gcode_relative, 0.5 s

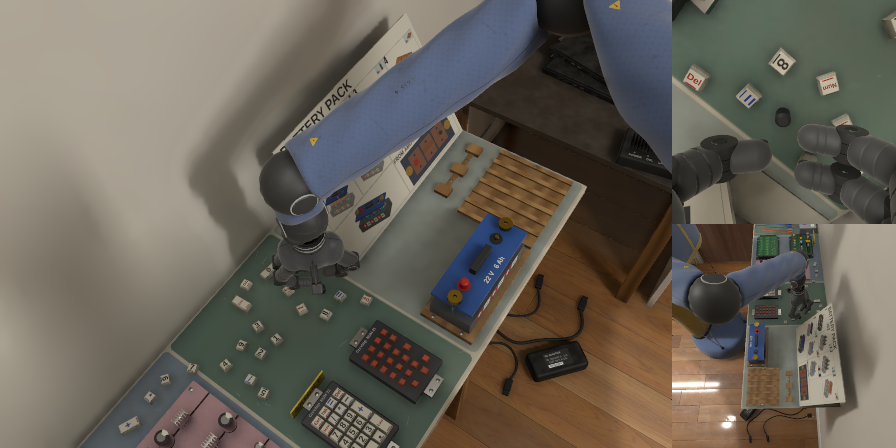R 787 -70 56, 14 -8 -99, 55 83 2, 17, tips 0 -21 158, 15 19 160, -15 19 160. Base. Camera 263 183 1092, 47 -28 -83, -62 -78 -9

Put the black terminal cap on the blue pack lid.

G91 G1 X3.1 Y-1.8 Z-38.1 A0.0 B0.0 C0.0 S16.9
